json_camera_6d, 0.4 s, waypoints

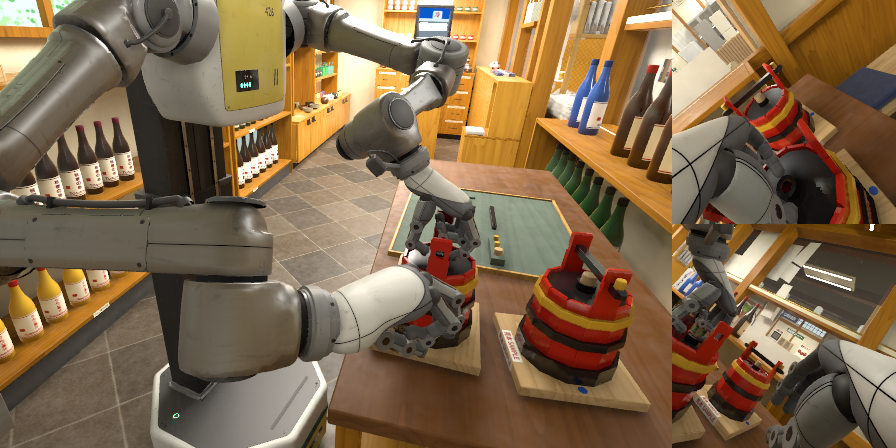R 106 125 442, 59 60 54, 73 -69 -3, 21, tips 16 32 134, 26 69 136, 7 69 136, -11 43 71. L 170 52 646, -3 91 42, -96 -15 25, 17, tips 16 -27 122, 18 -74 123, 7 -47 79, -11 -44 70. Base. Camera 1267, 4 -90 -43
{"right": {"position": [0.106, 0.125, 0.442], "rotation": [-0.353, -0.412, 0.840, 0.727, -0.686, -0.031], "gripper": 0.021, "thumb": [0.016, 0.032, 0.134], "index": [0.026, 0.069, 0.136], "middle": [0.007, 0.069, 0.136], "ring": [-0.011, 0.043, 0.071]}, "left": {"position": [0.170, 0.052, 0.646], "rotation": [-0.292, 0.394, -0.871, -0.956, -0.147, 0.254], "gripper": 0.017, "thumb": [0.016, -0.027, 0.122], "index": [0.018, -0.074, 0.123], "middle": [0.007, -0.047, 0.079], "ring": [-0.011, -0.044, 0.070]}, "base": [0.000, 0.000, 0.000]}

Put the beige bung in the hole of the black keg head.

{"right": {"position": [0.106, 0.125, 0.442], "rotation": [-0.353, -0.412, 0.840, 0.726, -0.687, -0.031], "gripper": 0.021, "thumb": [0.015, 0.032, 0.134], "index": [0.026, 0.069, 0.136], "middle": [0.007, 0.069, 0.136], "ring": [-0.011, 0.043, 0.072]}, "left": {"position": [0.173, -0.041, 0.602], "rotation": [-0.293, 0.394, -0.871, -0.956, -0.147, 0.255], "gripper": 0.019, "thumb": [0.016, -0.026, 0.123], "index": [0.018, -0.075, 0.124], "middle": [0.007, -0.047, 0.080], "ring": [-0.011, -0.044, 0.071]}, "base": [0.000, 0.000, 0.000]}
